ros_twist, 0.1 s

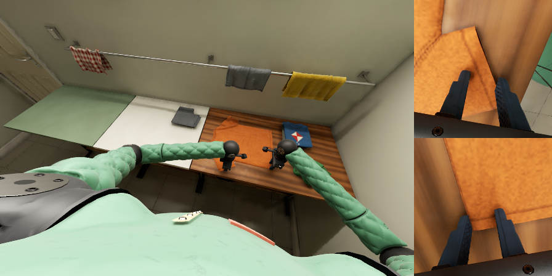R 590 -287 22, 0 0 -100, 100 0 0, 30. L 516 -13 21, 0 0 -100, -100 0 0, 32. Base. Camera 132 15 825, 57 14 -81, 24 -97 0

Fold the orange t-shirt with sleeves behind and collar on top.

right_twist: {linear: {x: 0.001, y: -0.004, z: -0.028}, angular: {x: 0.00, y: 0.00, z: 0.00}}
right_gripper: {position: 0.030}
left_twist: {linear: {x: 0.004, y: 0.002, z: -0.028}, angular: {x: 0.00, y: 0.00, z: 0.00}}
left_gripper: {position: 0.032}
cmd_vel: {linear: {x: 0.000, y: 0.000}, angular: {z: 0.00}}
